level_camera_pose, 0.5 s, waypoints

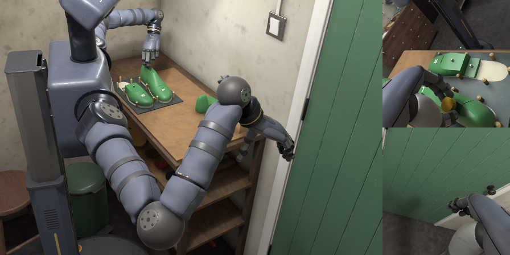R 208 604 769, 0 100 0, 96 0 27, 96, tips 15 -12 123, 21 106 124, 4 106 125, -13 107 122, -28 104 102. L -162 809 1685, 1 100 -1, 16 1 99, 20, tips 16 -29 124, 24 -64 125, 7 -64 125, -10 -43 56, -22 -41 51. Base. Camera 925, 3 57 82, 100 -5 0
R552651442500600500596500527096t500500500i500500500m500500500r500500500l500500500 L460702671501600499516501599020t500500500i500500500m500500500r500500500l500500500 B500500500

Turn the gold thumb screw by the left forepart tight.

L460702671500600500490500599027t500502500i500497500m500496500l501501501
